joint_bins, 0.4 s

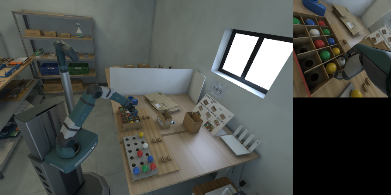R joints -69 32 100 20 3, 254 552 881, -8 -12 -99, 40 91 -14, 30, tips 16 15 124, 15 78 125, 7 43 74. Torso joints 559. Base. Camera 692 -426 1761, -27 82 -51, 93 37 10

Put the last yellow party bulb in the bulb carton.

160 123 138 126 125 81 128 128 128 128 128 128 128 128 128 128 128 128 128
